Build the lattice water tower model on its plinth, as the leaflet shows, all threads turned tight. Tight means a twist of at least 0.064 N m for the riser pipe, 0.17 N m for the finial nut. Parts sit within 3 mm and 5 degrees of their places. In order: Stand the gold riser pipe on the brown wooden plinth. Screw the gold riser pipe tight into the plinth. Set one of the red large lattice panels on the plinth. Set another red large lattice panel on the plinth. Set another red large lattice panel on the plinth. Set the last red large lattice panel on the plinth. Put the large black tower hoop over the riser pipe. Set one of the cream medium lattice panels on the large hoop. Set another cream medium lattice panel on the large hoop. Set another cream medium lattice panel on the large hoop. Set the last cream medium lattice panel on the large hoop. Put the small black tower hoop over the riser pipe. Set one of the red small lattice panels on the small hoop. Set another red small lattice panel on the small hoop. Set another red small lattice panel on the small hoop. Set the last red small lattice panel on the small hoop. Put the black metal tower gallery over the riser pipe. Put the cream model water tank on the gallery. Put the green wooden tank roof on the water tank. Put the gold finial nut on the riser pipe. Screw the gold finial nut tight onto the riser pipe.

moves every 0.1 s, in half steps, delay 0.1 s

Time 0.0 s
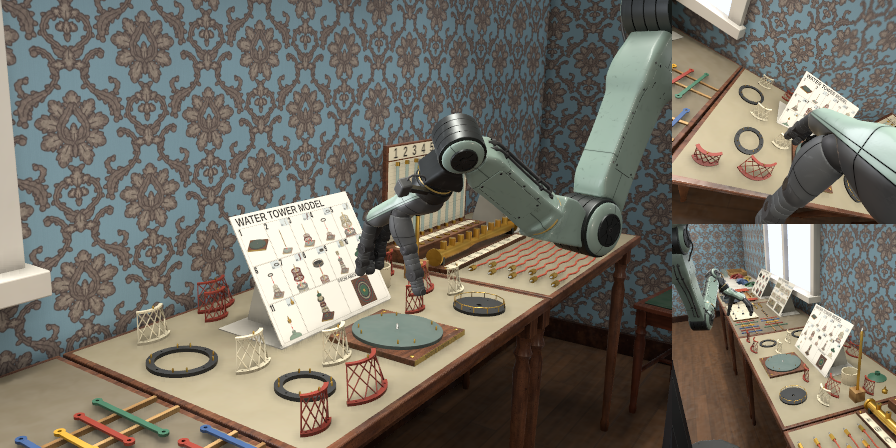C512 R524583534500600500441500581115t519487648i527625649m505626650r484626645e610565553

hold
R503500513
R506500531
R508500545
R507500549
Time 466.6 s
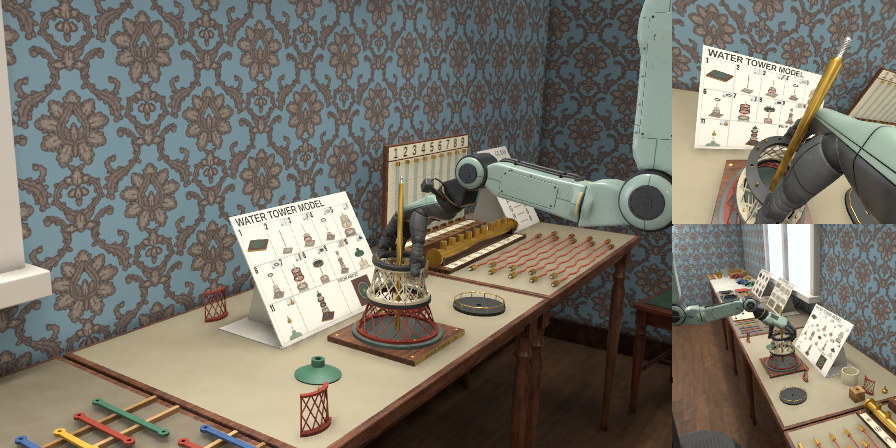C512 R536599619469595490456495590111t520489648i527620649m505619649r484614645e635551541

hold
R501508498503500500500
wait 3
R501510498
hold
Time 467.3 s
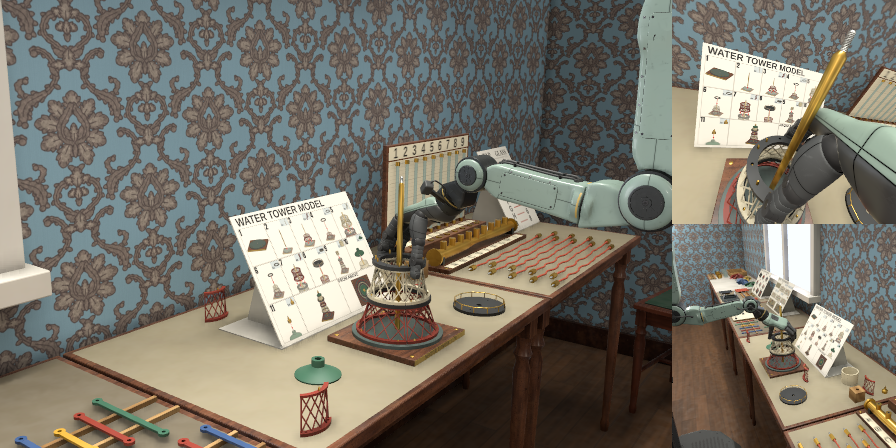C512 R536601619469595490456495590112t520489648i527620649m505619649r484614645e634551541

hold
hold
R501510498t500506501i500494501
Rt500501500i500499500
Rt500499500i500501500m500501500r500501500
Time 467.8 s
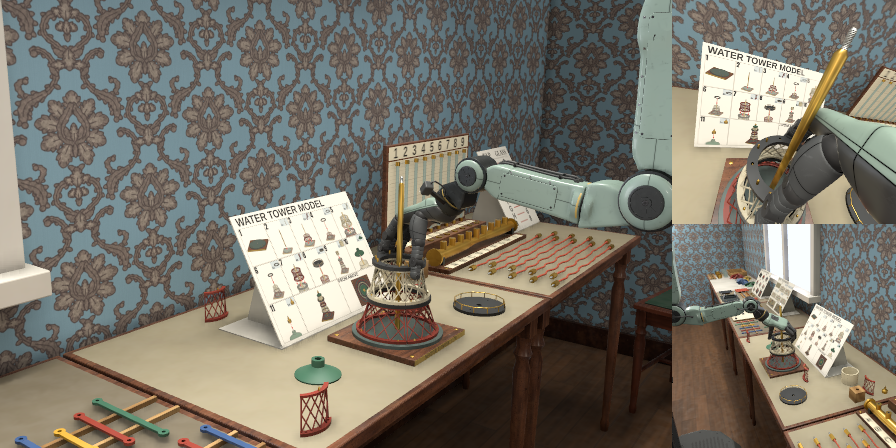C512 R536601619469595490456495590112t521489648i527621649m505619649r484614645e634551541

R501504498
Rt500499500i500501501m500502500r500502500
Rm500502500r500502500
Rt500496498i500503500m500506500r500506500
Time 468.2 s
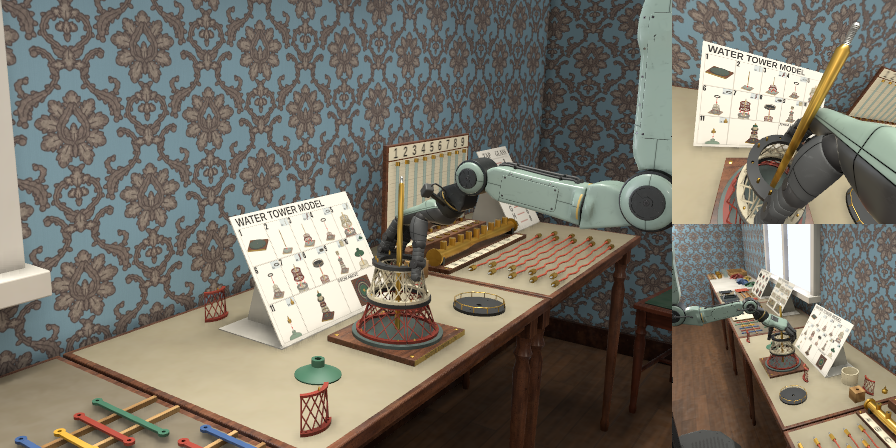C512 R536602619469595491456494590115t521486647i527624649m505620649r484615645e635551541

Rt499490494i500508496m500510497r500512500
Rt498488492i500513493m500511496r500516496
Rt499495496i500512493m500507497
Rt502501500i500509495
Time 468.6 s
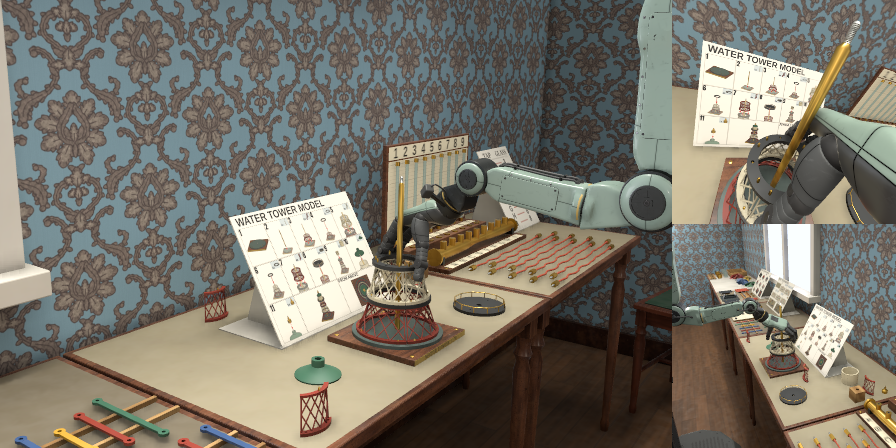C512 R536602619469595491456494590115t520478642i527629647m505630647r484627645e635551541

Rt499504503i500503498
Rt500503502
Rt502501501i500502498
Rt500501500
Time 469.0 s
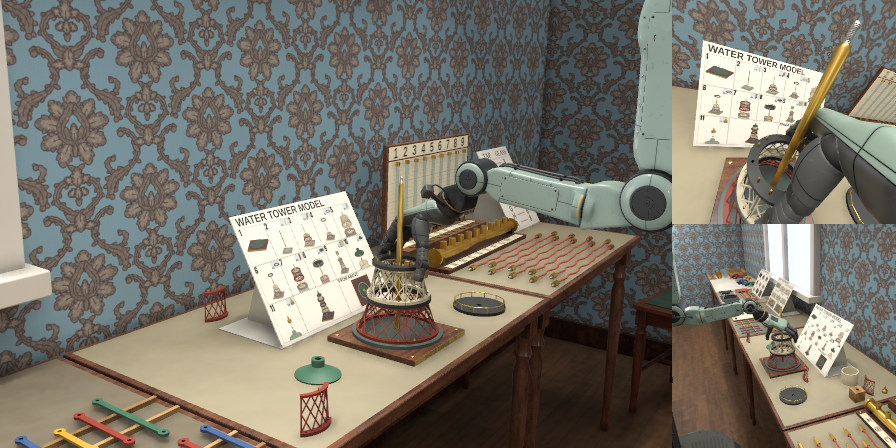C512 R536602619469595491456494590115t520479643i527632646m505633646r484633642e635551541

Rt499500500
hold
hold
R504488501499500502500
R510474503
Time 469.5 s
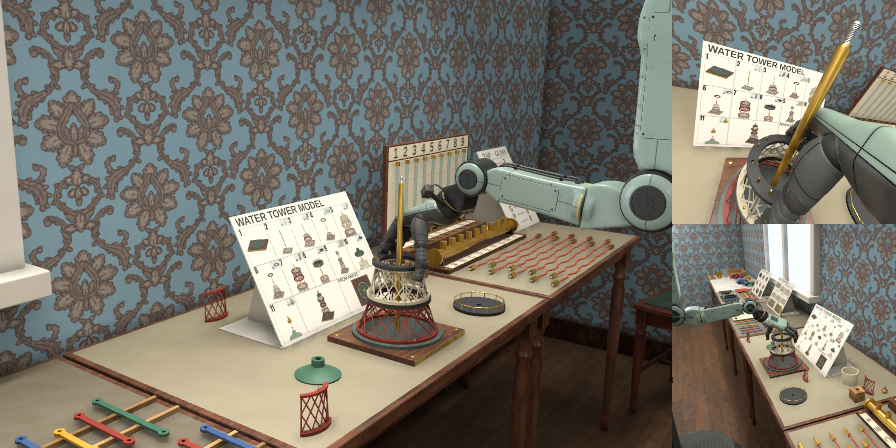C512 R536602619469595491456494590115t520480644i527631647m505633646r484633642e635551541

R512462502500500503500
R510454500499500504500
R510442500
R508430499
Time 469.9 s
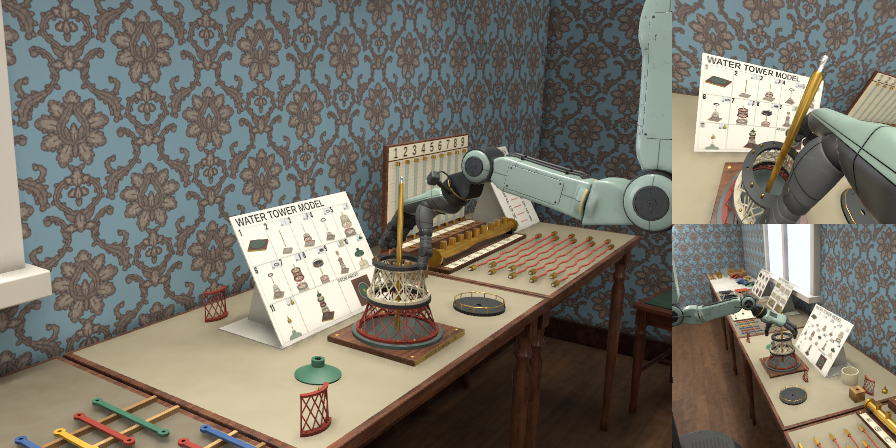C512 R538594619466594491457493590115t520480644i527631647m505633646r484633642e636551539

R504416501500500497500
R497408500499500494500
R478418492502500491500
R457436481503500490500
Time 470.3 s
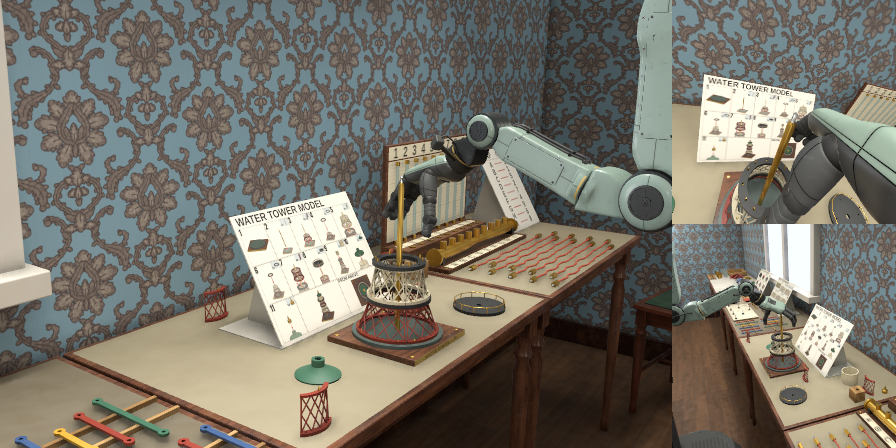C512 R540576619468594491457494590115t520480644i527631647m505633646r484633641e634551542

R434458460503500490500
R421480442503500490500
R427506428
R442526422
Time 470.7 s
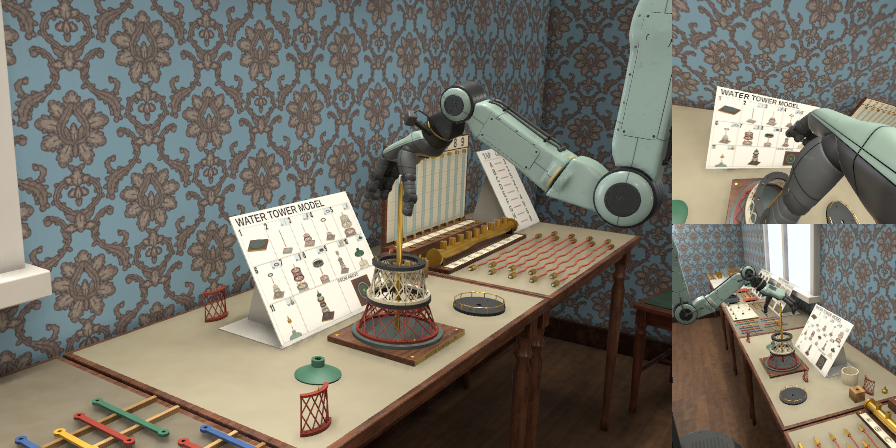C512 R527566611475597494457495590115t520480644i527631647m505633646r484633641e624550548

R465550426496500505500
R487570436495498509500
R509580451496498512500
R525580466496498512500
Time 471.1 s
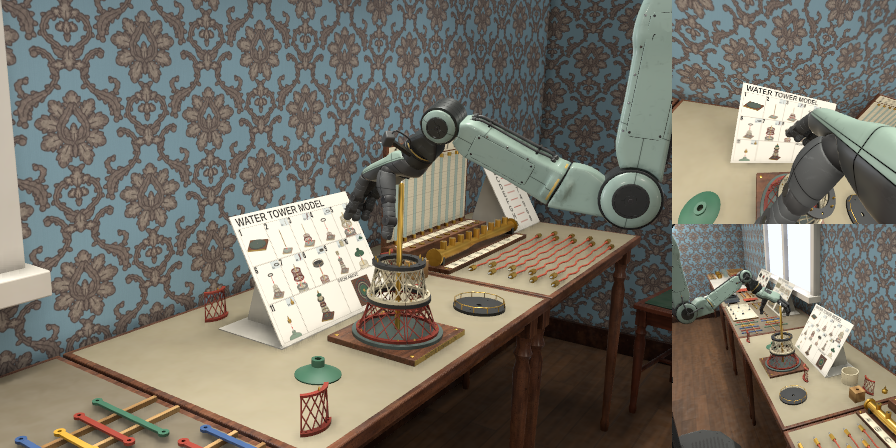C512 R518575596474596493457495590115t520480644i527631647m505633646r484633641e627551545

R529568480495498509500
R524548489497500507500
R514526496498500506500
hold
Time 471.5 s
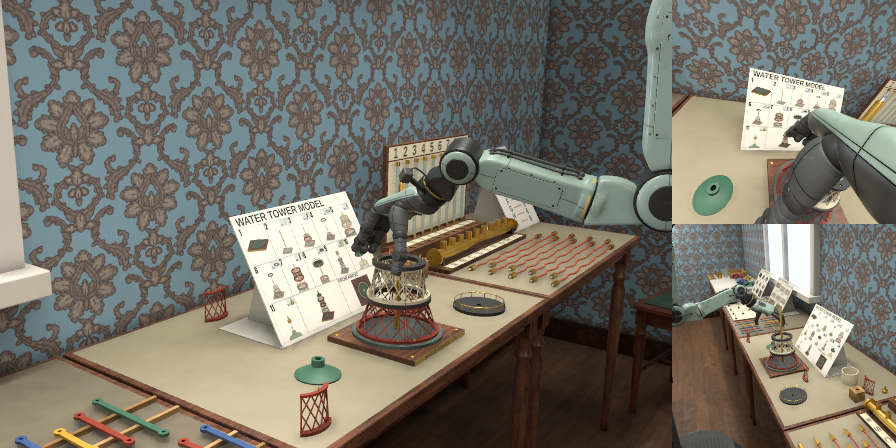C512 R523591589467594490457494590115t520480644i527631647m505633646r484633641e639551541

hold
hold
Ri501504498
Rt500502501i502502499m501499501r499490502
Rt500504503i503498501m502496502r499453498
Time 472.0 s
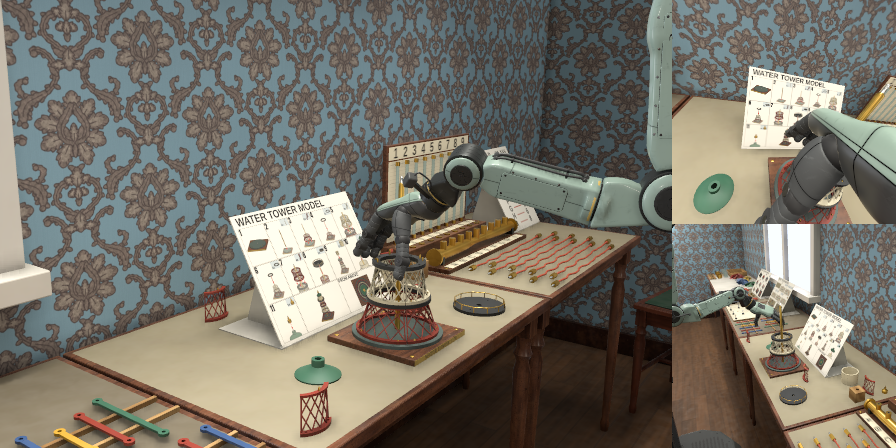C512 R523592589466593490456494590115t520480644i527631647m505633646r484633641e640550541

Rt500507503i503497501m503494503r501422468
Rt500506503i502497501m502494503r503433444
Rr502466445
hold
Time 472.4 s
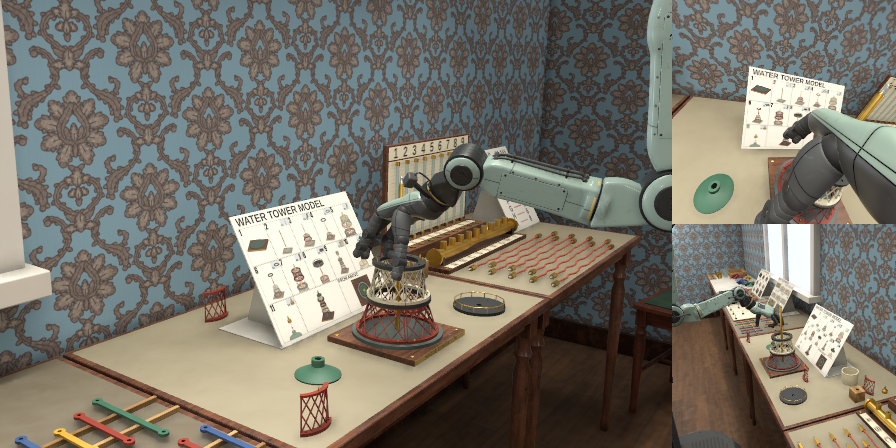C512 R523592589466593490457494590115t520486647i530623650m508627649r485555611e640550541

Rr501499490
Rr501500496
R496504492500498500500t500507501i500499500m500496500
R492510475499494502500t500511501i500495500m500493500
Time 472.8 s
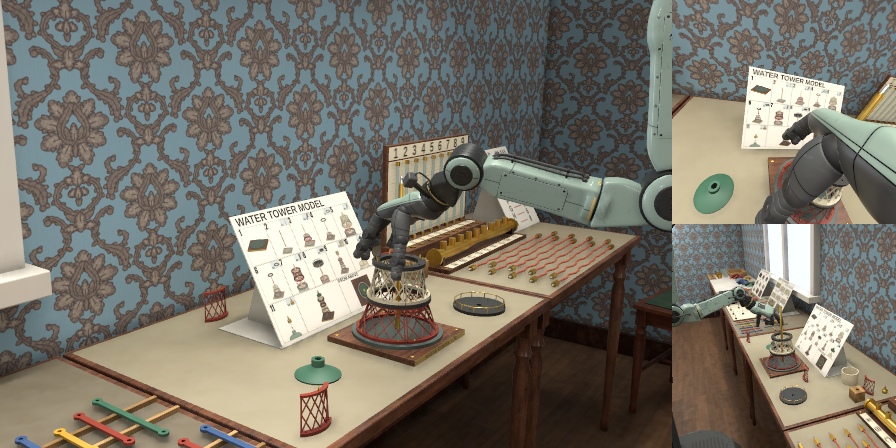C512 R523592589466593490457494590115t520487648i530621650m508626650r486548581e640550541

R482520455496490502500t500513501i501493499m500490500
R475528436495486503500t500511500i501496498m500490500
R470534422495480503500t500511500m500489500
R466538414493476505500t500510500i500496499m501489500
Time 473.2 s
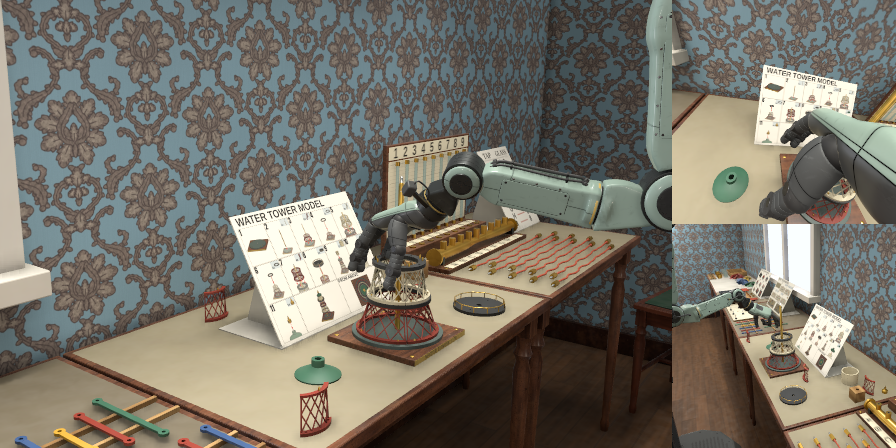C512 R519596580466593485450495587093t520502649i531612651m508615650r487548580e641550541

R463540409489472507500t500511500i500493500m501489500
R463542409489468507500t500511500i500490500m500489500
R463540409489468507500t500509500i500490500m500489500
R463538409489472507500t500509500i500489500m500489500
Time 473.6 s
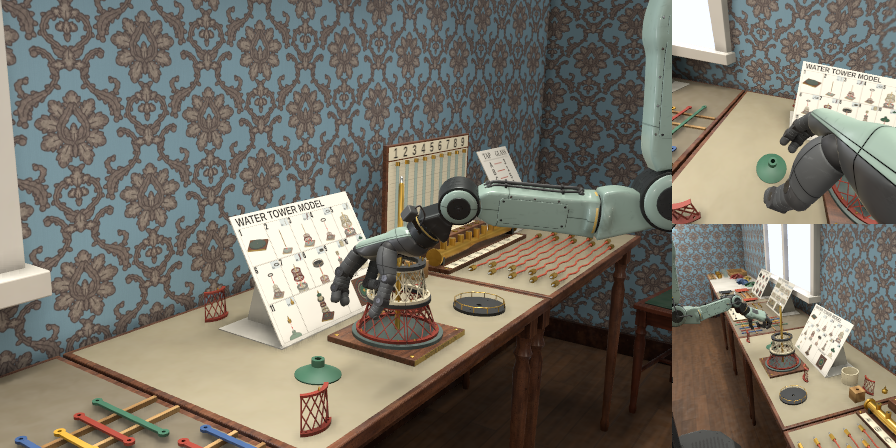C512 R512605559467590473433498575069t520515649i531605650m508601650r487548580e639551543

R463538409491474505500t500508500i500489500m500489500
R463538406492476504500t500508500i500489500m500489500
R466536411492482504500t500509500i500489500m500489500
R470530419495484503500t500509500i500489500m500495500
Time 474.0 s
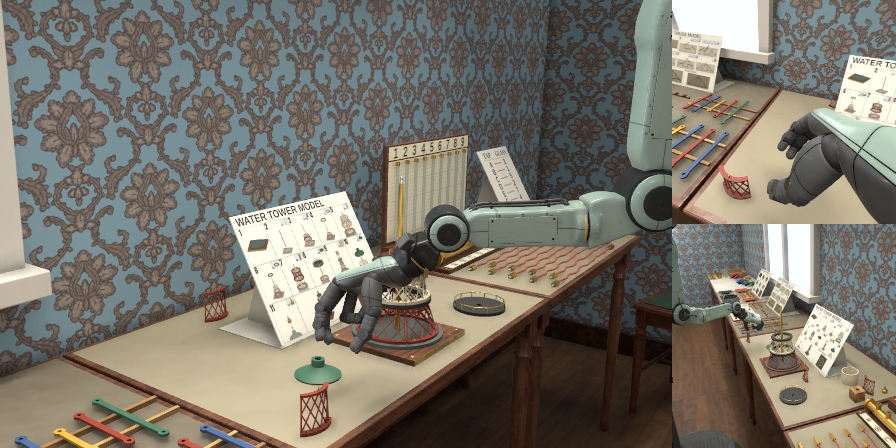C512 R503614538470587461420500560044t520525649i531591650m508587650r487548580e632551544

R476524434495486503500t500503500i500494500m500495500
R482516452496490502500t500504500i500495500m500497500
R489508473t500502499i500498499
R496502489499498502500t500509498i499495499m500496499r500501498
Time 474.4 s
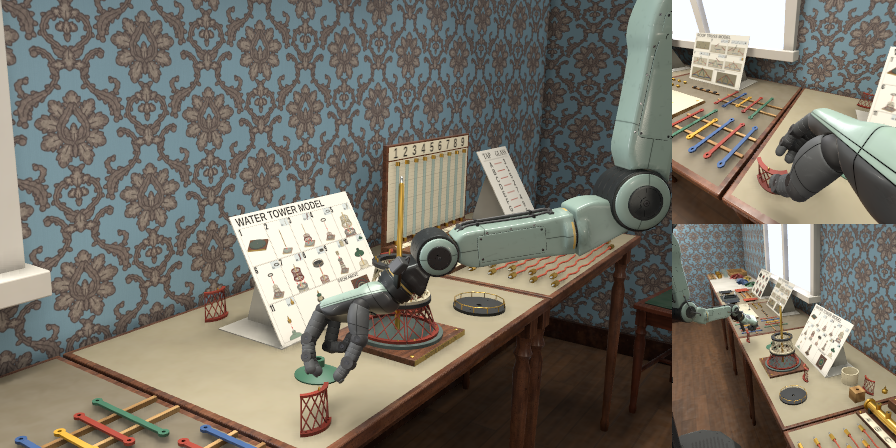C512 R498620523473585455414500552028t520532649i531581650m508579650r487548580e624551543

Rt500501500i500499500m500499500r499500500
Rt500505499i500498500m500498499r500500499
R499500502t500497501i500501501m500501501r500500501
R497510500r500500501
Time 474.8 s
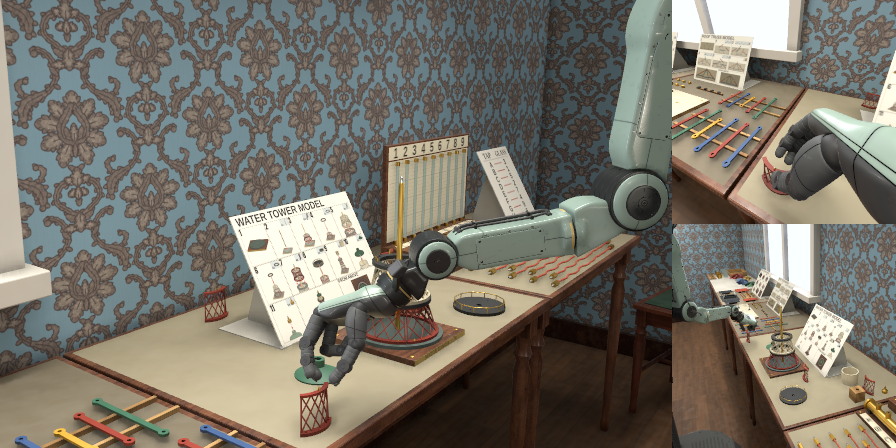C512 R498620521473585455414500551021t520537648i531577650m508577649r486548579e623550543

R497524497
R497534495498500499500
R497536495
R498526499
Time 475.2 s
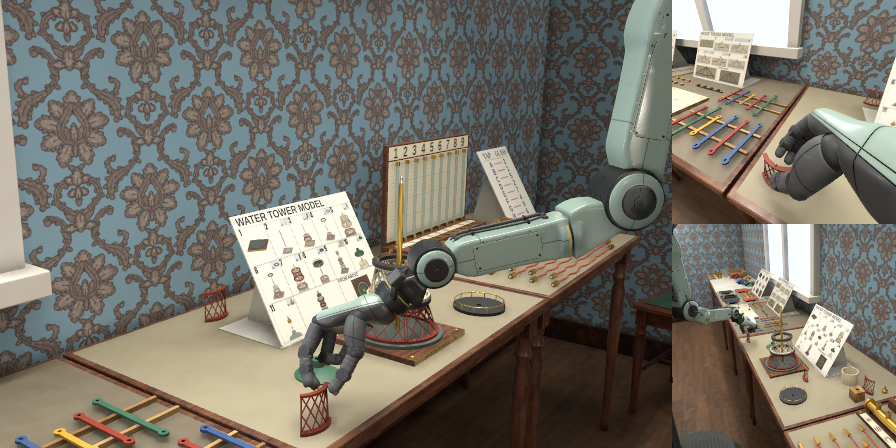C512 R497625521473585454414500551024t520535649i530578650m508578650r487548580e621550543

R500510500
R500502500
hold
hold
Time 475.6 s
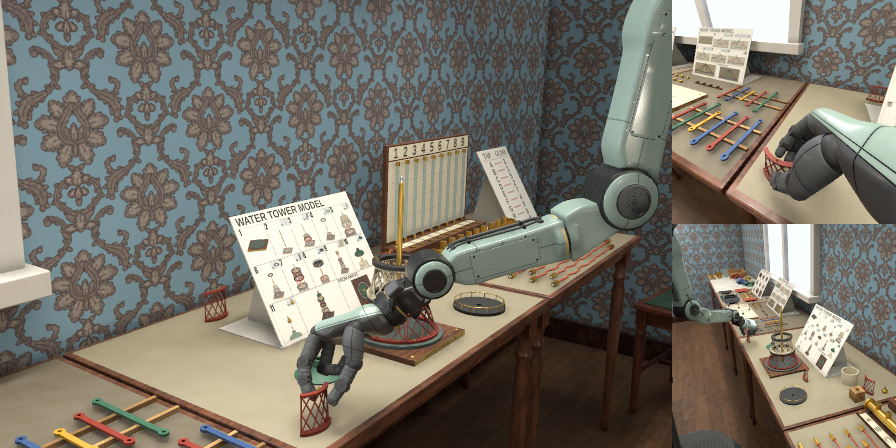C512 R497628521473585454414500551024t520535649i530578650m508578650r487548580e619550542

Rt500504500i500495500m500496500
Rt500505500i500494500m500494500
Rt500505500i500493500m500494500
Rt500505500i500493500m500494500
Rt500505500i500493500m500494500
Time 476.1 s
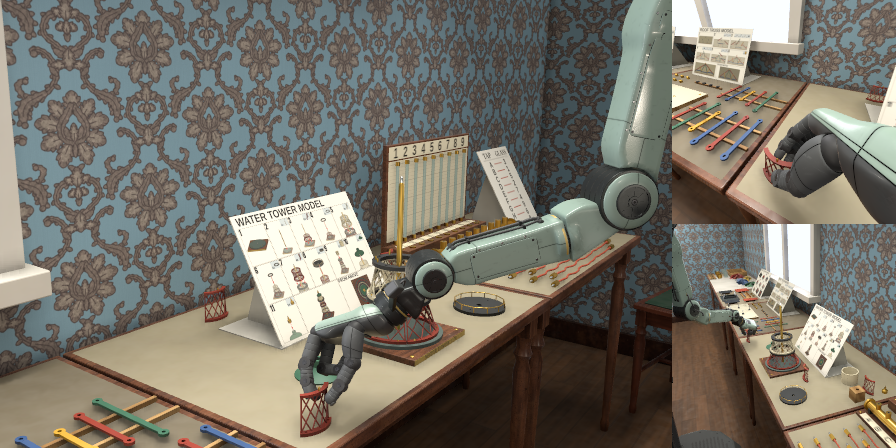C512 R497628521473585454414500551014t520539649i530572651m508572650r487548580e619550542

Rt500505500i500493499m500494499
Rt500505500i500493499m500494499
Rt500505500i500497500m500495500
Rt500506498i499497499m500498499r500500499
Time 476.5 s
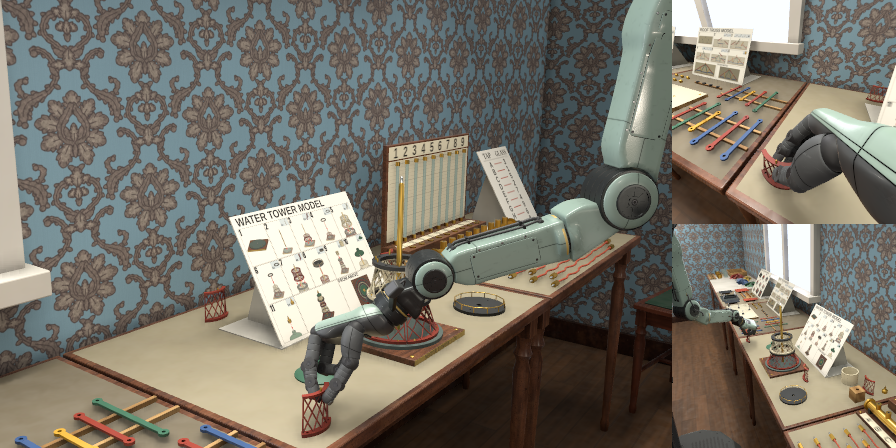C512 R497628521473585454414500551002t520544649i531565650m508565650r487548580e619550542

Rt501513495i498494497m499496497r500500497
Rt502518492i498491495m499493495r500500496
Rt502516494i498491496
Rt503516495i498490497m499492497r500500497
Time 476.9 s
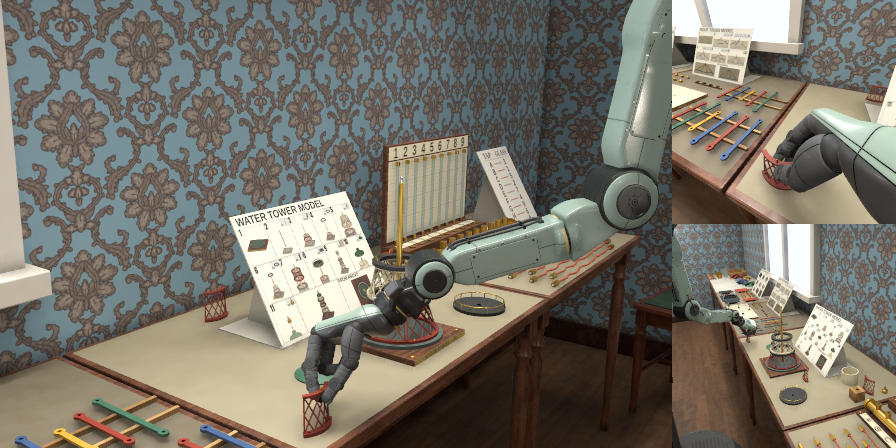C512 R497628521473585454414500551000t519547648i530564650m508564649r487548577e619550542

Rt502511497i499493498m499495498r500500497
R500490503r500500497
R502474504r500501497
R503464505t503512496r500501497
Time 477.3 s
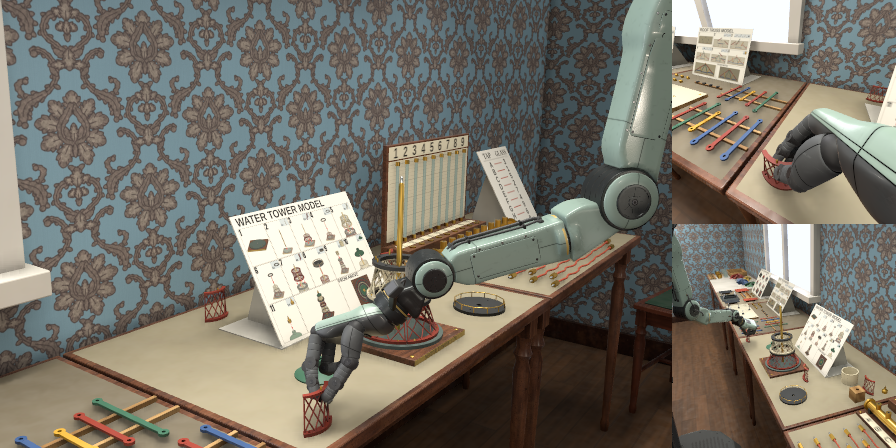C512 R497628521473585454414500551000t519546648i530564650m508564649r487548573e620550542

R503462505
R502472504t503514495i498493497r500501497
R502488501t503516495i498492497m500494497
Rt503517494i498491497m500493497r500501498
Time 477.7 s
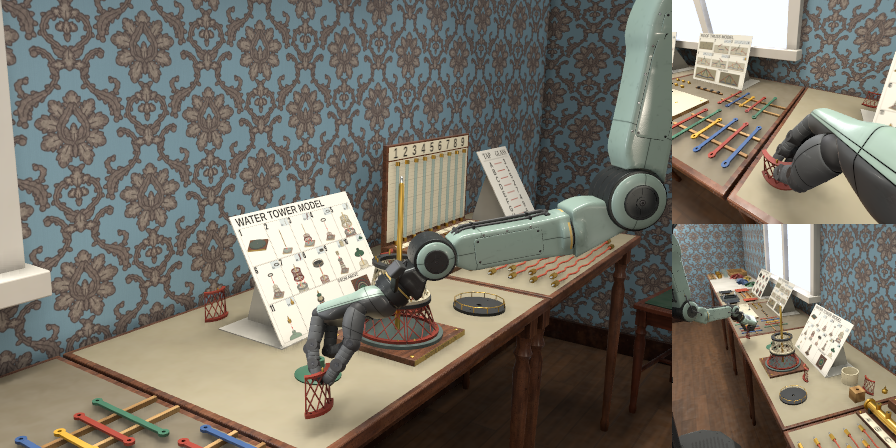C512 R497620522473585454414500551000t519546648i530564650m508564649r487550570e623550543

Ri498490496r500502499
hold
hold
R505492509499506502500
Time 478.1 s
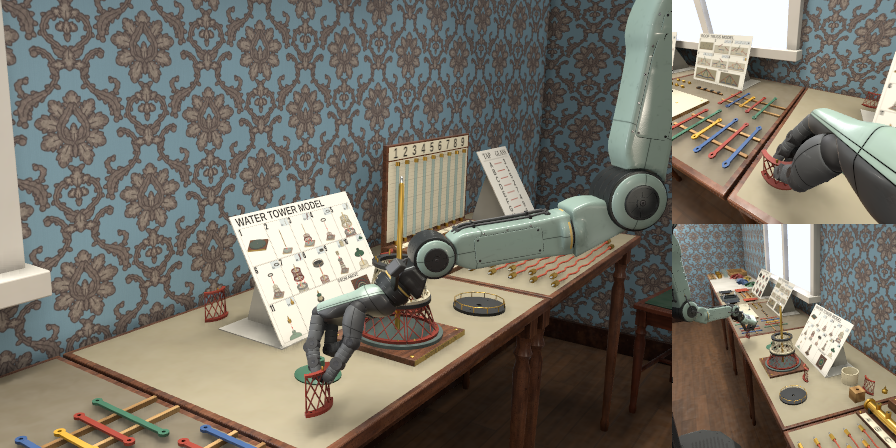C512 R497620522473585454414500551000t519547648i530563650m509564650r486552568e623550543

R509482520500512500500
R517472537500520500500
R524462550500526500500
R529458559500532500500
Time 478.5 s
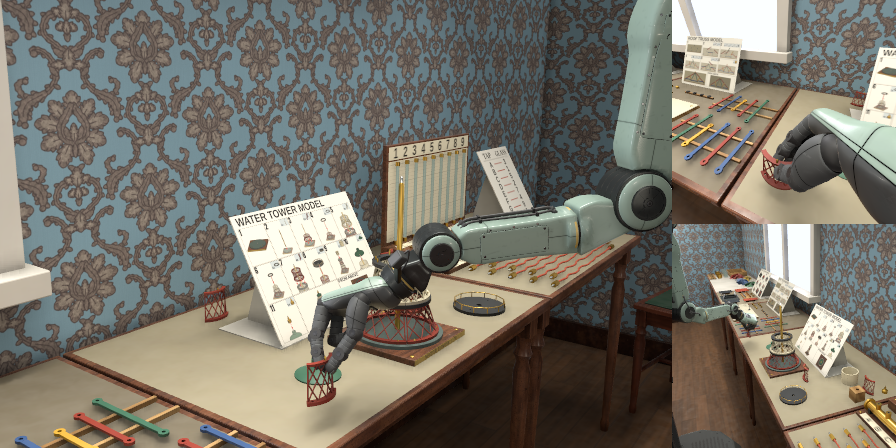C512 R499616527469585457419500559000t519547648i530563650m509563650r486552568e627551543

R530456568503536500500
R532460572503536500500
R529462572503536500500
R530464571503536500500
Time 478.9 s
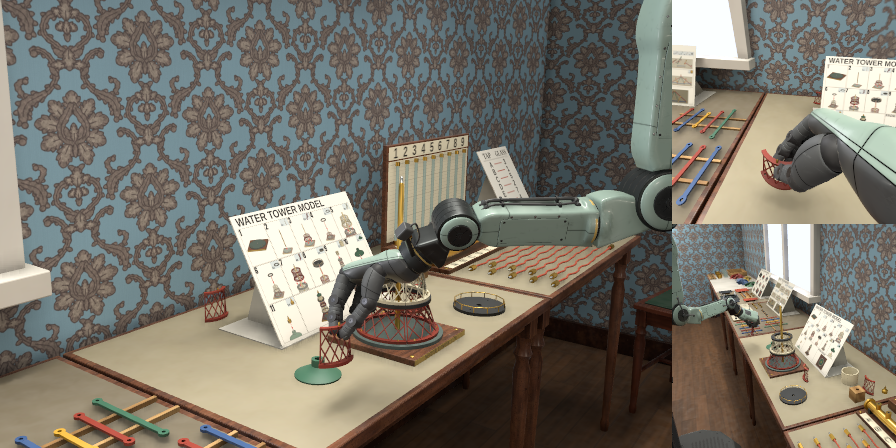C512 R506607541459585466437500577000t519547648i530563650m509563650r486552568e637551544

R529464569503536500500
R529468569503536500500
R527468568503536500500
R527470568503538500500
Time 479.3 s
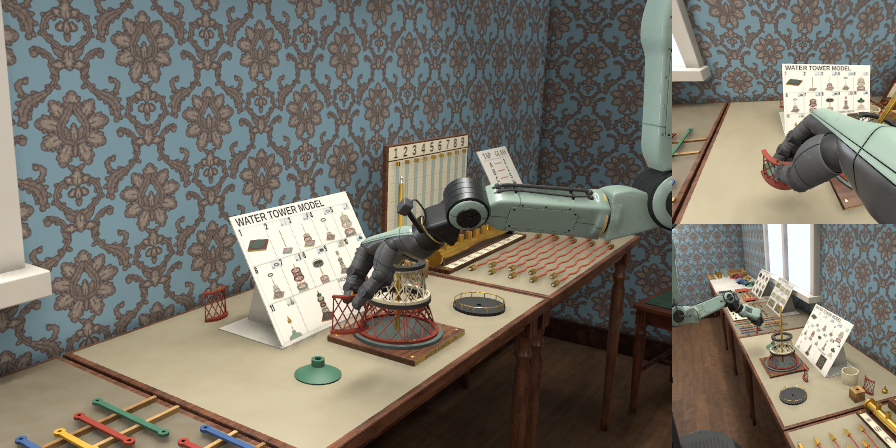C512 R512599558452585480460499592000t519547648i530563650m509563650r486552568e641550544

R526472567503538500500t504516494m498492496
R525474564503536500500
R524474563503536500500
R524474563503536500500
